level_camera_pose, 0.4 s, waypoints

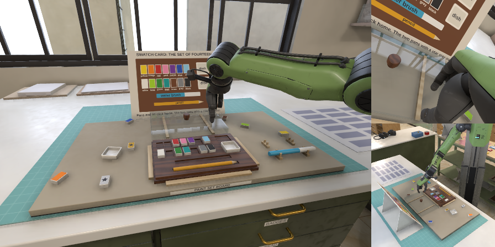R 93 251 578, 2 100 1, 8 -2 100, 22, tips 15 21 124, 15 72 126, 6 44 75, -10 40 66. Camera 337, 1 44 90, 100 -1 0
R523563395502600501508498600022t500500500i500500500m500500500r500500500

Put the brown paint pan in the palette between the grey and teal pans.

R537565416505600505525494597022m500499500
